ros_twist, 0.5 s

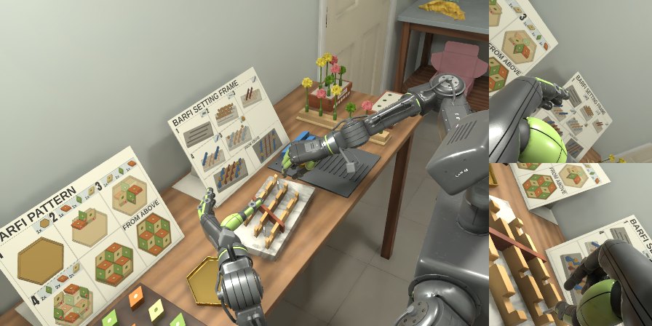R 501 -208 108, 46 1 -89, 72 58 38, 6, tips 15 32 124, 15 62 126, 6 43 72, -10 41 65, -21 40 59. L 482 130 293, 8 -99 11, -99 -7 9, 96, tips 15 12 123, 21 -106 124, 4 -106 125, -13 -107 122, -28 -104 102. Base. Camera 68 756 932, 42 -69 -59, -88 -48 -7

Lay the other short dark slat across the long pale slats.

right_twist: {linear: {x: -0.001, y: -0.119, z: 0.002}, angular: {x: 0.10, y: -0.02, z: -0.41}}
right_gripper: {position: 0.007}
right_thumb: {thumb_x: 0.000, thumb_y: 0.000, thumb_z: 0.000}
right_index: {index_x: 0.000, index_y: 0.000, index_z: 0.000}
right_middle: {middle_x: 0.000, middle_y: 0.002, middle_z: 0.002}
right_ring: {ring_x: 0.000, ring_y: -0.002, ring_z: 0.001}
right_little: {little_x: 0.000, little_y: 0.000, little_z: 0.000}
left_twist: {linear: {x: 0.000, y: 0.001, z: 0.000}, angular: {x: 0.00, y: 0.00, z: 0.00}}
left_gripper: {position: 0.096}
left_thumb: {thumb_x: 0.000, thumb_y: 0.000, thumb_z: 0.000}
left_index: {index_x: 0.000, index_y: 0.000, index_z: 0.000}
left_middle: {middle_x: 0.000, middle_y: 0.000, middle_z: 0.000}
left_ring: {ring_x: 0.000, ring_y: 0.000, ring_z: 0.000}
left_little: {little_x: 0.000, little_y: 0.000, little_z: 0.000}
cmd_vel: {linear: {x: 0.000, y: 0.000}, angular: {z: 0.000}}
